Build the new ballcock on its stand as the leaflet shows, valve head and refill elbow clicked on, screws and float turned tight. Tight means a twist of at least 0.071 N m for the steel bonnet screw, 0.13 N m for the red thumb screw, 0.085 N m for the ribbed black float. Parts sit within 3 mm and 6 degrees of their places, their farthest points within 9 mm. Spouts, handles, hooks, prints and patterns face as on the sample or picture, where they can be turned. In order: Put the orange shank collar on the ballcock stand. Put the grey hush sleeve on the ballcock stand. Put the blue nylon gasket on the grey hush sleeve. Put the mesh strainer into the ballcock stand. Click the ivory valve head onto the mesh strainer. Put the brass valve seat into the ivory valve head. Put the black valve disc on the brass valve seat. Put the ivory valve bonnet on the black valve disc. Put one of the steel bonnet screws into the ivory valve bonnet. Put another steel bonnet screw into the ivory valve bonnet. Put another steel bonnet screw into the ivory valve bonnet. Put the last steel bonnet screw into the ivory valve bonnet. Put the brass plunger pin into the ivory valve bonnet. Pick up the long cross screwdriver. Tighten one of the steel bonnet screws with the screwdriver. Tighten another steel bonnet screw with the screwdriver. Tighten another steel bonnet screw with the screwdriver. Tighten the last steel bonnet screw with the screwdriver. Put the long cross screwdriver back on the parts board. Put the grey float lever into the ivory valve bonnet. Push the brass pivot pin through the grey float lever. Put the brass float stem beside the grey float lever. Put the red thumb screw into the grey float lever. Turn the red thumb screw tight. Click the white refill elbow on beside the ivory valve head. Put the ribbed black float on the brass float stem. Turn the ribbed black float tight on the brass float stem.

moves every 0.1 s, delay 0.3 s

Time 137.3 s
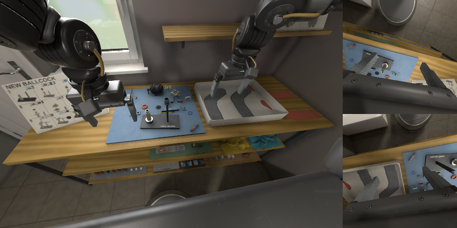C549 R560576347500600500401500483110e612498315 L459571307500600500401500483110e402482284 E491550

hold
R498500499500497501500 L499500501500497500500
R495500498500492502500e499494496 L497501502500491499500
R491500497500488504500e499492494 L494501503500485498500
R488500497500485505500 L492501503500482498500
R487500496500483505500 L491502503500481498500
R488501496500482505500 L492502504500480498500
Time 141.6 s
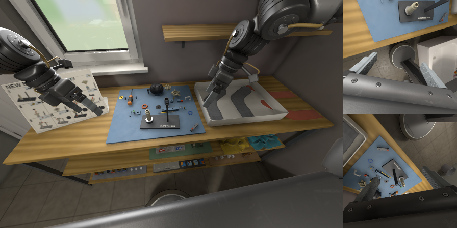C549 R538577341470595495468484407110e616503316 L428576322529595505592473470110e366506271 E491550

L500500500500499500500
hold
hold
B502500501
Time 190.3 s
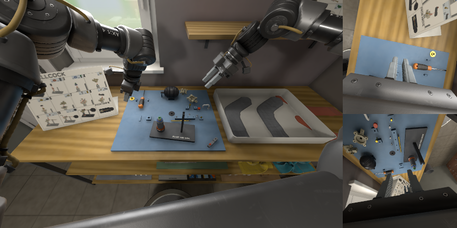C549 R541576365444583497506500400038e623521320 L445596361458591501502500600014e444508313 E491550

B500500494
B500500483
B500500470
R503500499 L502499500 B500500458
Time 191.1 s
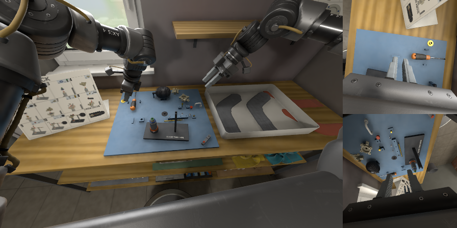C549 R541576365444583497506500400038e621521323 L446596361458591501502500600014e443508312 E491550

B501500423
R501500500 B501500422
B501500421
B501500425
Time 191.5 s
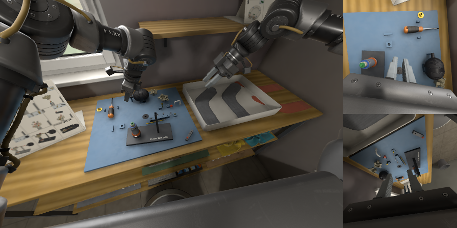C549 R541575365444583497506500400038e623521320 L446596362458591501502500600014e445508313 E491550

B501500427
B501500434
B501500442
B500500452
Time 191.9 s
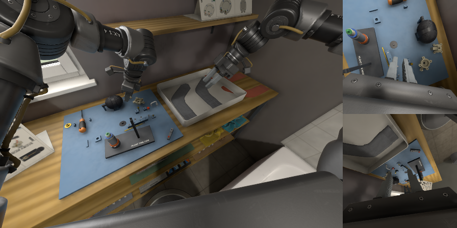C549 R541576365444583497506500400038e621521323 L446596362458591501502500600014e442508311 E491550

B500500463
R497499499 L498500499 B501500475
B501500488
R496500501 L497500500
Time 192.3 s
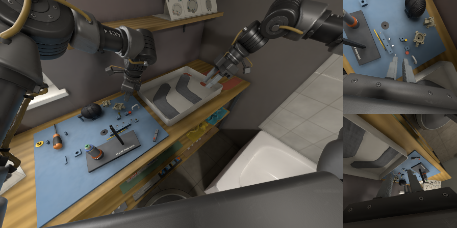C549 R541576365444583497506500400038e622521322 L446596362457590501502500600014e443508312 E491550

hold
hold
L500500499
hold
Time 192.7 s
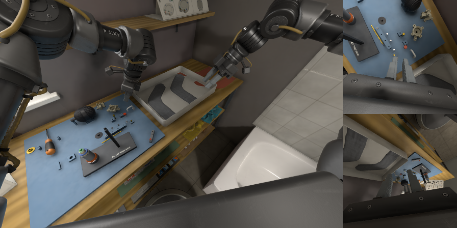C549 R541576365444583497506500400038e623521320 L445596361458591501502500600014e445508313 E491550

hold
R500500500
hold
hold
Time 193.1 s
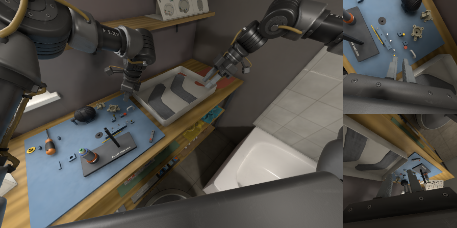C549 R541576365444583497506500400038e623521320 L445596361458591501502500600014e444508313 E491550

hold
E509500
E533500
E567500
E600500
E624500
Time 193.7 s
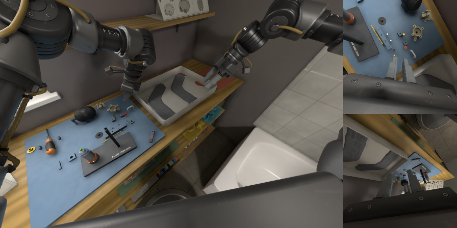C549 R543576364444583498504500400038e625521318 L447596362458591502504500600014e445508314 E492550

E633500
E625500
E601500
E566500
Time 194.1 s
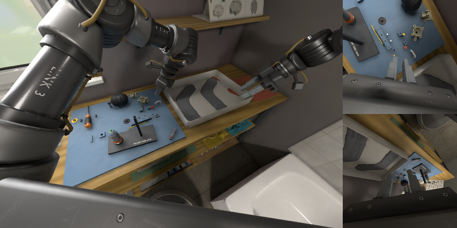C549 R584576343447583516471500404038e646521273 L493596374461591516537500593014e476508329 E511550

hold
hold
hold
hold
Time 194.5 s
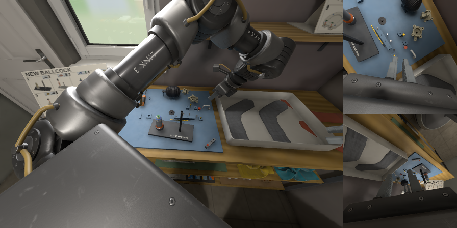C549 R626576293460583539429500429038e647521202 L560596362473591532576500565014e523508331 E539550

hold
hold
L497508512500500500540
L495517524500500500540
L492526536500500500540
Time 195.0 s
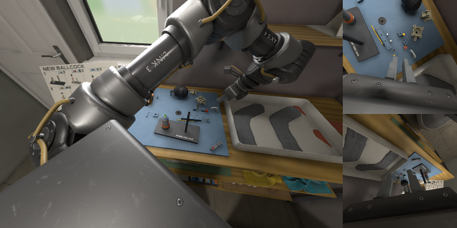C549 R628576289462583540428500431038e646521198 L563596360473591533578500563014e526508330 E541550

L492529541500500500539
L491531544
L491530544e497533520
L491530544e495536520
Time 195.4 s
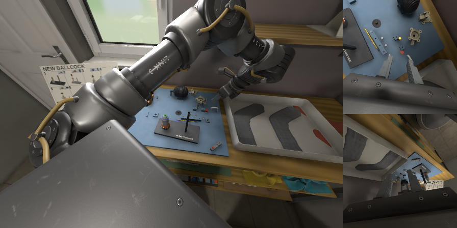C549 R628576289462583541427500431038e646521198 L561604371473591533578500563044e525513334 E541550

L491530543e496539517
L492527539e499537511
L494522531e500533507
L497512517e500521504
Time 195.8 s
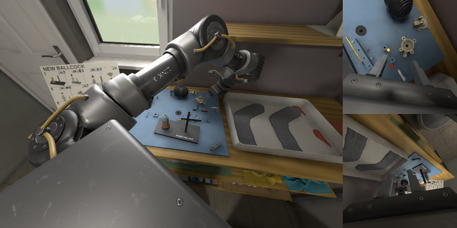C549 R628576289462583541427500431038e646521198 L557617389473591533578500563061e524527342 E541550

hold
hold
hold
L500500500
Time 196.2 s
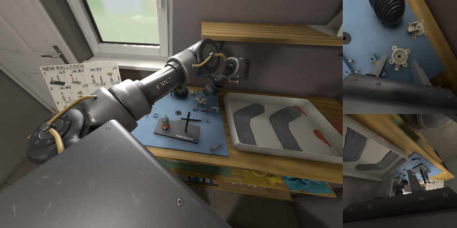C549 R628576289462583540427500431038e646521198 L555624399473591533578500563061e524540345 E541550

hold
hold
hold
L496505505
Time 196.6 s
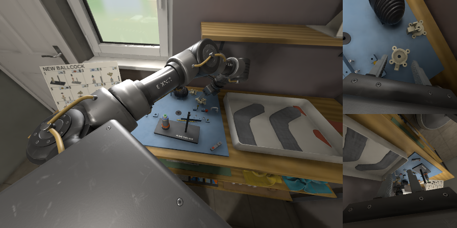C549 R628576289462583540427500431038e647521198 L555624399473591533578500563061e524540346 E541550

L493511509500501500500
L493515510e495516508
L496516507e498516505
L497516503
L499513501500500500500
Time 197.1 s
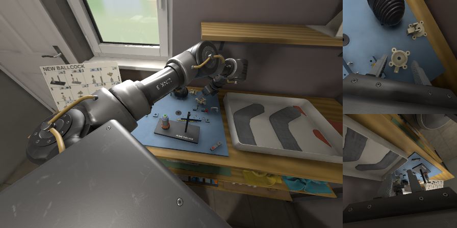C549 R628576289462583541427500431038e646521198 L554626401473590533578500563061e524542347 E541550

L500510499
L501507500
L500504500
hold
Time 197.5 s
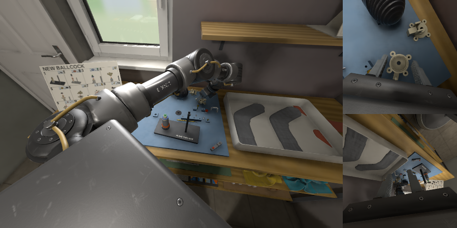C549 R628575289462583541427500431038e646521198 L552632403473591533578500562061e523548347 E541550

hold
hold
L500500500500500500460
L500500500500500500460
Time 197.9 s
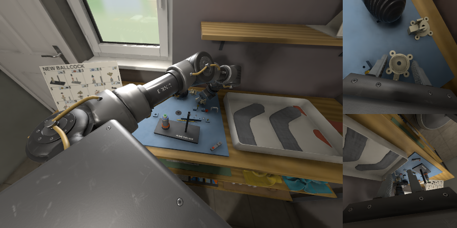C549 R628575289462583541427500431038e646521198 L552634403474591533578500562061e524549347 E541550

L500500500500500500460
L500500500500500500460
L500499500500500500490
L500499500500500500490
L500500500500500500490
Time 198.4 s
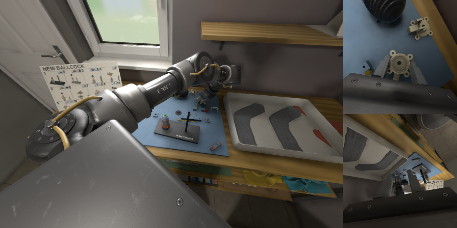C549 R628575289462583540427500431038e646521198 L553634403474591533578500562048e524549347 E541550

hold
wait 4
L500489500
L499479499499501500500
L496476497498505500500
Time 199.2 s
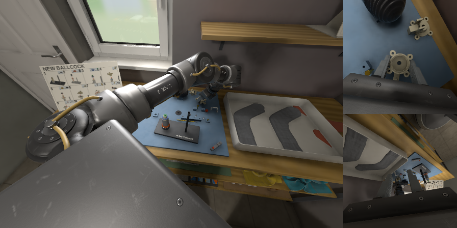C549 R628575289462583541427500431038e646521198 L553634403474591533578500562048e524550347 E541550

L492480493496509500500
L488484489493514501500
L486487487492517501500
L485489486492518500500
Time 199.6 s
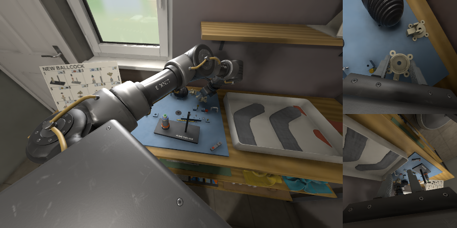C549 R628576289461583540428500431038e646521198 L552628402474591533580501560048e521543349 E541550

L486490485492518500500
L485490485493519500500
L485491485493519500500
L484491486493519500500e467489514
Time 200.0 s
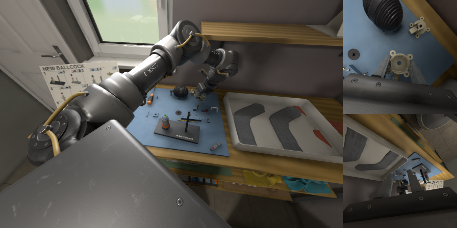C549 R628575289461583540428500431038e646521198 L547623397481594529591506540048e509531356 E541550

L485491485494519499500
L485491486495519499500
L485491485495519499500
L485491485495519499500
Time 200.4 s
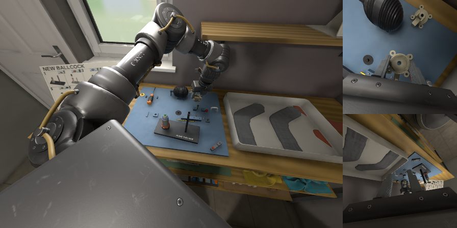C549 R628575289461583541428500431038e646521198 L541619391488596524599509513048e496524362 E541550

L485492485495519498500
L485492485495519498500e468498508
L484492485496519498500e467501508
L484492486497519498500
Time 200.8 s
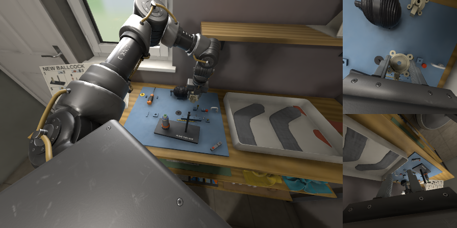C549 R628576289461583541428500431038e647521198 L535615385496598520599507485048e484519366 E541550

L485492485497519497500
L485492484497520497500
L484492485498520497500
L484492485498519497500
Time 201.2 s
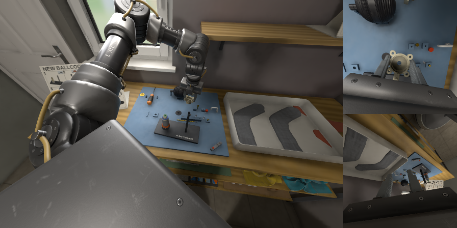C549 R628576289462583540428500431038e647521198 L529612379504599514591503458048e470518368 E541550

L484493485498519497500
L485493485499519496500
L484493485499519496500
L484492485500519496500e470499497
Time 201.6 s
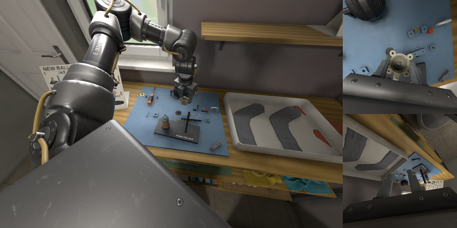C549 R628576289461583541428500431038e647521198 L522609373512599509575497434048e457517369 E541550

L484493485500520496500e470499496
L485493484500520495500
L484494484500519495500
L484493485501519495500
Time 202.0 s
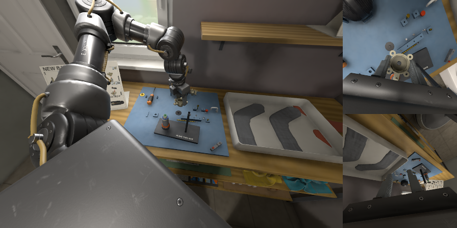C549 R628576289461583540428500431038e647521198 L515606365520598504551493414048e442517368 E541550

L484493485502519495500
L485493485502518494500
L484494484502518494500
L484495484502519494500
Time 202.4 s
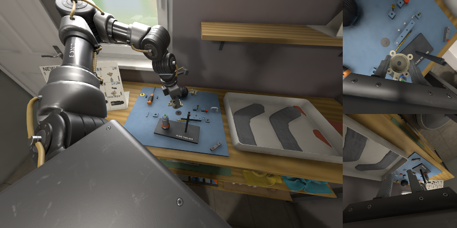C549 R628576289461583540428500431038e647521198 L508603359527596498525491403048e429520365 E541550

L484495484503519494500
L484496485503518493500
L485497486503516493500
L489502489502512495500
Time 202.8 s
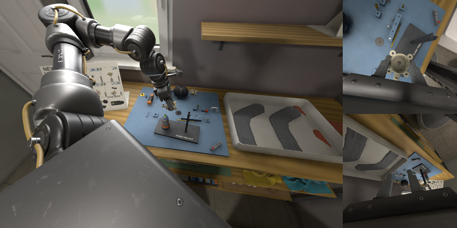C549 R628576289461583541428500431038e647521198 L503601353534594494501494400048e419524363 E541550

L493506492501508497500
L497507496501504499500
L499504498500502500500
L500501500500501500500
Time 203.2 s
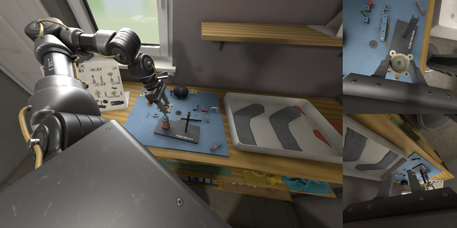C549 R628576289462583541428500431038e647521198 L497600348541591490477499403048e407532358 E541550

hold
L499499500
hold
hold
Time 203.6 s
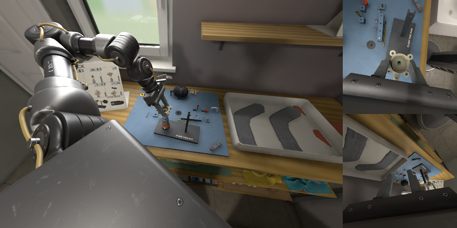C549 R628576289462583540427500431038e646521198 L496602347541590488474500403048e406533358 E541550

hold
L500501500
L500503500
L499505500
L499504500
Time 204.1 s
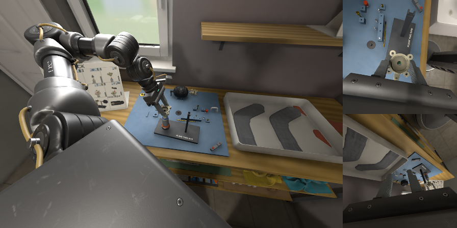C549 R628576289462583540427500431038e647521198 L496602347541590489474500403048e406533358 E541550

L499503500
L500503499e499498500
L500504499e500498500
L500505500
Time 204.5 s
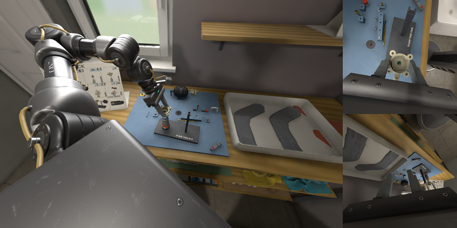C549 R628576289462583540427500431038e647521198 L496603347541590489474500404048e406534358 E541550

L500506500
L500506500
L499506500
L499500500
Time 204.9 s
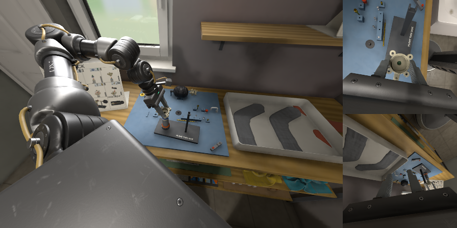C549 R628576289462583541427500431038e647521198 L496605347541590489474500403048e406533358 E541550

hold
hold
hold
hold
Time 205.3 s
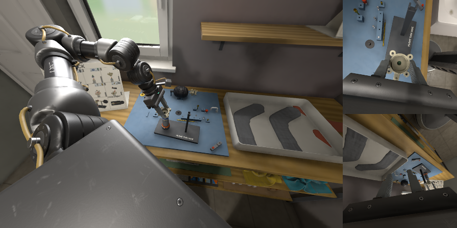C549 R628576289462583541427500431038e647521198 L496605347542590489474500403048e406534358 E541550

hold
L500499500
hold
hold
L500499499
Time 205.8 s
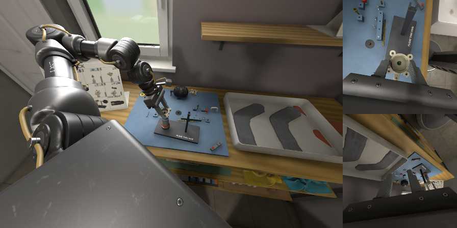C549 R628576289462583541427500431038e647521198 L496605347541590489474500403048e406534358 E541550

L501500499501500500500
L501502500
L500504500
L499505500
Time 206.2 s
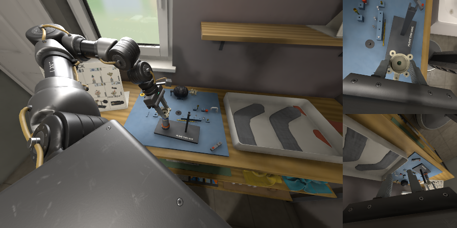C549 R628576289462583541427500431038e647521198 L496605347541590489474500403048e406534358 E541550

L500500500
hold
L500500500
hold
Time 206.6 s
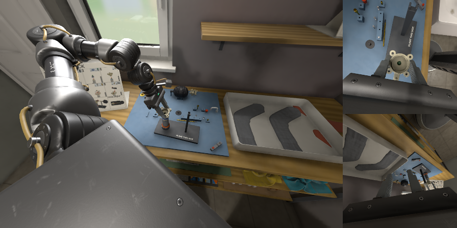C549 R628576289462583541427500431038e647521198 L496606347541590489474501403048e406534359 E541550

hold
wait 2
L500499500
hold
hold
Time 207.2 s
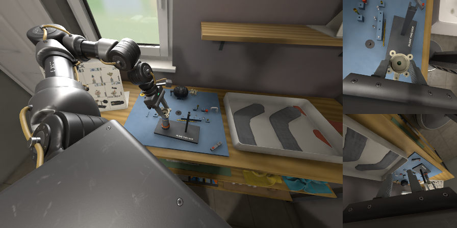C549 R628576289462583541427500431038e647521198 L496606347541591489474501403048e406534359 E541550

L499499500499500501500
L499500500
L500502500
L500505500
L500500500
hold
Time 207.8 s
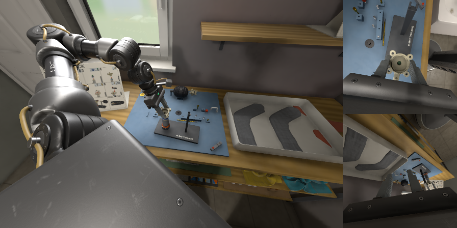C549 R628576289462583541427500431038e647521198 L495606347540591489474499403048e407534359 E541550

hold
hold
hold
hold
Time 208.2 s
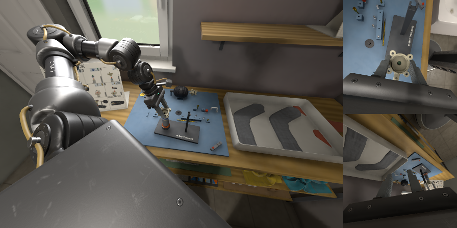C549 R628576289462583541427500431038e647521198 L496606347540591489474500403048e407534359 E541550

hold
L500499500
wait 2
L501499500500500499500
L501500500
L500502500
L500504500
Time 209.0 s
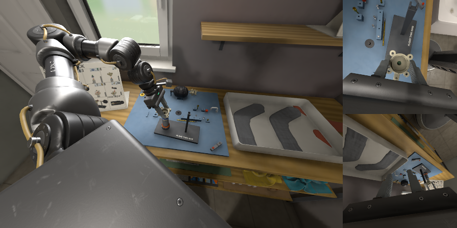C549 R628576289462583540427500431038e647521198 L495606347540591489474499403048e407534359 E541550

L500506500
L500500500
hold
hold
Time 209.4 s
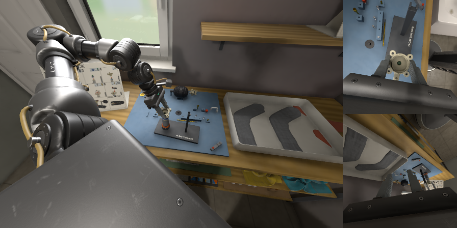C549 R628576289462583541428500431038e647521198 L496606347541590489474500403048e406534359 E541550

hold
hold
hold
hold
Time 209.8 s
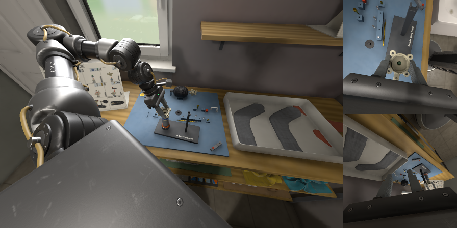C549 R628576289462583540427500431038e646521198 L496606347541590488474499404048e406534358 E541550

L500499500
hold
L500499500501500500500
L499499499
L499501499
L500503500
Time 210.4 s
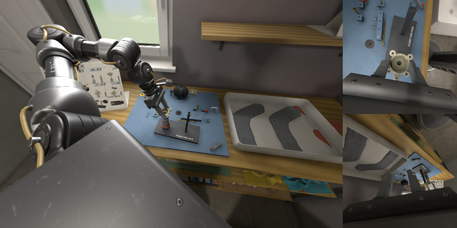C549 R628576289462583540428500431038e647521198 L496606347541591489474500403048e406534359 E541550

L500505500
L500500500
hold
hold
